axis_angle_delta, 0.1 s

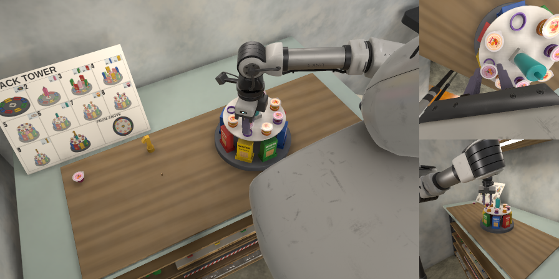R 595 -18 168, 0 0 -100, 70 -71 0, 34. Base. Camera 82 297 862, 58 -22 -78, -42 -91 -6

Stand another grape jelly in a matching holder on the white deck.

position: 0.1 -0.1 -0.5; rotation: 0.86 -0.37 0.34 0.1; gripper: 3.1
